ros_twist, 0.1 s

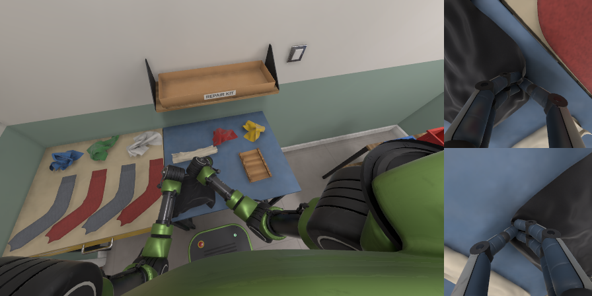R 469 -18 799, -1 1 -100, -81 59 1, 0, tips 0 -8 146, 12 3 146, -12 3 147. L 458 161 799, -1 -1 -100, 81 58 -2, 0, tips 0 9 145, 12 -2 146, -12 -2 147. Base. Camera 99 -15 1669, 51 -12 -85, -23 -97 0

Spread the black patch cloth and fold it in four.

right_twist: {linear: {x: 0.009, y: 0.001, z: 0.054}, angular: {x: 0.00, y: 0.00, z: 0.00}}
right_gripper: {position: 0.000}
right_thumb: {thumb_x: 0.000, thumb_y: 0.000, thumb_z: 0.000}
right_index: {index_x: 0.000, index_y: 0.000, index_z: 0.000}
right_middle: {middle_x: 0.000, middle_y: 0.000, middle_z: 0.000}
left_twist: {linear: {x: 0.013, y: -0.005, z: 0.050}, angular: {x: 0.00, y: 0.00, z: 0.00}}
left_gripper: {position: 0.001}
left_thumb: {thumb_x: 0.000, thumb_y: 0.000, thumb_z: 0.000}
left_index: {index_x: 0.000, index_y: 0.000, index_z: 0.000}
left_middle: {middle_x: 0.000, middle_y: 0.000, middle_z: 0.000}
cmd_vel: {linear: {x: 0.000, y: 0.000}, angular: {z: 0.00}}
